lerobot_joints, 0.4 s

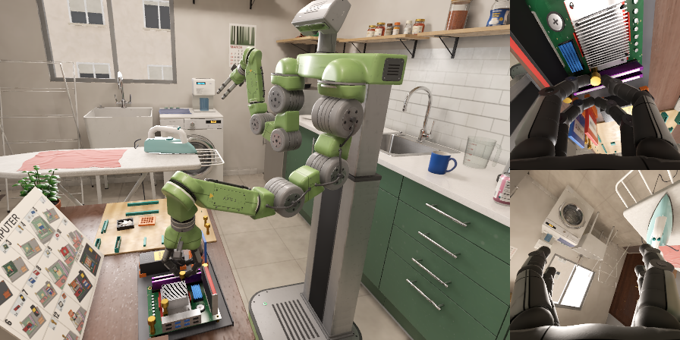R joints 72 -6 96 76 117 152 -3, 223 -630 1238, 24 -75 -62, 73 56 -39, 126, tips 18 -74 147, 18 74 147, -18 74 147, -18 -74 147. L joints 14 5 53 53 71 -148 -146, 543 269 838, 1 -18 -98, 96 -26 6, 12, tips 19 14 147, 18 -14 146, -18 -6 144, -18 6 143. Torso joints 651. Base. Camera 578 986 1381, -28 -90 -34, -96 29 4
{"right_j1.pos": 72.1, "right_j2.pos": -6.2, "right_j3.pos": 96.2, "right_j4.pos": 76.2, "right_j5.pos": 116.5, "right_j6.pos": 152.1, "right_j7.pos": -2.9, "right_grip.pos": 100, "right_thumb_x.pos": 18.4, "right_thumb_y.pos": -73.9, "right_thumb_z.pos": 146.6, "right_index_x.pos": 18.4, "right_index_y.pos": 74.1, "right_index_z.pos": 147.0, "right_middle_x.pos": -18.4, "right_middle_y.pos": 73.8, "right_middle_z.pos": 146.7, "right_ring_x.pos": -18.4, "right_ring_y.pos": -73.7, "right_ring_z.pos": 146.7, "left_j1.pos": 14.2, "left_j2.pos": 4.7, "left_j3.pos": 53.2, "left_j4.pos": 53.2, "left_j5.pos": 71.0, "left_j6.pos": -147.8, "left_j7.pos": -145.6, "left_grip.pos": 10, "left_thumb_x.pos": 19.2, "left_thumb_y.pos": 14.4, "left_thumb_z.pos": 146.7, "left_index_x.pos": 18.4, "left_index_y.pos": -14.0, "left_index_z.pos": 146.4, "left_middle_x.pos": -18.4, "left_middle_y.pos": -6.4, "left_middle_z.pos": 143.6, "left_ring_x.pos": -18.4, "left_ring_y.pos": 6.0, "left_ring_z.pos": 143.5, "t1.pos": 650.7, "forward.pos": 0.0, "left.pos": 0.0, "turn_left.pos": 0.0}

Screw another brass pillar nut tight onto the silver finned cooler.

{"right_j1.pos": 72.2, "right_j2.pos": -6.1, "right_j3.pos": 96.2, "right_j4.pos": 76.2, "right_j5.pos": 116.6, "right_j6.pos": 152.1, "right_j7.pos": -2.9, "right_grip.pos": 100, "right_thumb_x.pos": 18.4, "right_thumb_y.pos": -73.8, "right_thumb_z.pos": 146.7, "right_index_x.pos": 18.4, "right_index_y.pos": 74.0, "right_index_z.pos": 147.0, "right_middle_x.pos": -18.4, "right_middle_y.pos": 73.6, "right_middle_z.pos": 146.7, "right_ring_x.pos": -18.4, "right_ring_y.pos": -73.6, "right_ring_z.pos": 146.7, "left_j1.pos": 14.0, "left_j2.pos": 7.3, "left_j3.pos": 51.7, "left_j4.pos": 51.4, "left_j5.pos": 75.1, "left_j6.pos": -154.0, "left_j7.pos": -158.9, "left_grip.pos": 0, "left_thumb_x.pos": 18.8, "left_thumb_y.pos": 4.0, "left_thumb_z.pos": 142.5, "left_index_x.pos": 18.4, "left_index_y.pos": -1.6, "left_index_z.pos": 140.8, "left_middle_x.pos": -18.4, "left_middle_y.pos": -1.2, "left_middle_z.pos": 141.5, "left_ring_x.pos": -18.4, "left_ring_y.pos": 0.8, "left_ring_z.pos": 141.3, "t1.pos": 650.7, "forward.pos": 0.1, "left.pos": 0.1, "turn_left.pos": 0.0}
